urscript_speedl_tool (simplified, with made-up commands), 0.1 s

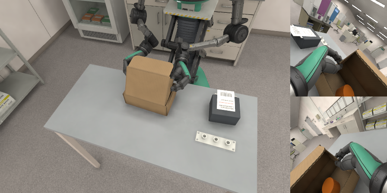R -127 630 598, -1 38 -93, -100 -1 1, 0, tips 13 37 124, 25 54 126, 6 52 126, -10 43 56, -22 42 51. L 59 632 512, -71 27 -65, -68 1 73, 1, tips 15 -38 124, 24 -54 125, 10 -54 127, -10 -43 56, -22 -42 51. Base. Camera 747, -8 80 59, 100 9 0

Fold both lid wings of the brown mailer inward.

right: speedl(in_tool([0.007, 0.001, -0.014, -0.01, 0.04, 0.01]), a=5)
right: rq_move(255)
right: set_thumb([-0.001, -0.067, 0.028])
right: set_index([0.014, 0.048, 0.023])
right: set_middle([0.003, 0.023, 0.016])
right: set_ring([0.000, 0.000, 0.000])
right: set_little([0.000, 0.000, 0.000])
left: speedl(in_tool([-0.010, 0.003, 0.000, 0.00, 0.00, 0.00]), a=5)
left: rq_move(255)
left: set_thumb([0.006, -0.027, -0.013])
left: set_index([-0.002, 0.018, -0.012])
left: set_middle([-0.005, 0.016, -0.015])
left: set_ring([0.000, 0.000, 0.000])
left: set_little([0.000, 0.000, 0.000])
set_base([0.000, 0.000, 0.00])
